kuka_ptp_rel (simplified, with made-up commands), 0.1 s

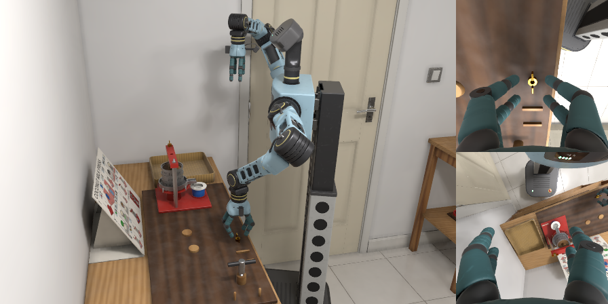R joints 152 43 -99 113 -35 104 163, 281 -130 526, 0 0 -100, 0 100 0, 112, tips 19 -66 131, 19 66 131, -19 66 131, -19 -66 131. L joints 57 102 -108 138 -128 53 -113, 217 353 57, 0 0 -100, -94 -34 0, 38, tips 19 27 131, 19 -27 131, -19 -27 131, -19 27 131. Torso joints 775. Base. Camera 87 1698 967, 11 -91 -40, -99 -13 1

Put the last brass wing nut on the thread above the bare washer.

L: PTP_REL {A1 -0.21, A2 -0.51, A3 -0.31, A4 -0.36, A5 -0.54, A6 -0.32, A7 0.48}
L: GRIP(36.9)
L: SET_thumb({thumb_x 0.0, thumb_y -2.1, thumb_z 0.0})
L: SET_index({index_x 0.0, index_y 3.2, index_z -0.2})
L: SET_middle({middle_x 0.0, middle_y 2.9, middle_z 0.0})
L: SET_ring({ring_x 0.0, ring_y -3.2, ring_z 0.2})
